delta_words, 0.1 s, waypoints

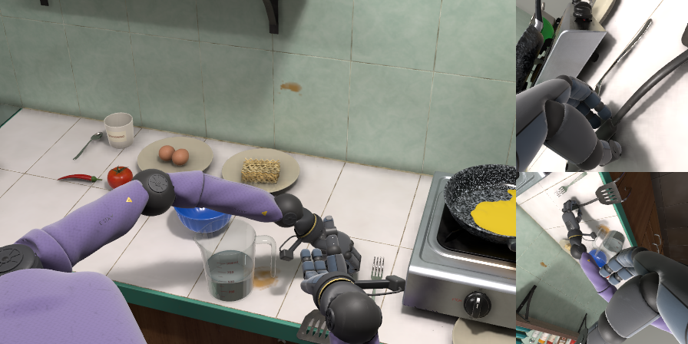R 75 793 936, -14 -35 92, -23 92 32, 83, tips 17 -11 104, 26 92 107, 7 92 107. L 145 1163 1279, 13 96 23, -97 7 23, 28, tips 17 -18 106, 26 -62 106, 7 -62 106. Camera 1181, -2 57 82, 100 3 0

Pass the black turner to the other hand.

R right 0 tipaway 0 L right 0 tipleft 1 close 7t500495500i500504500m500504500
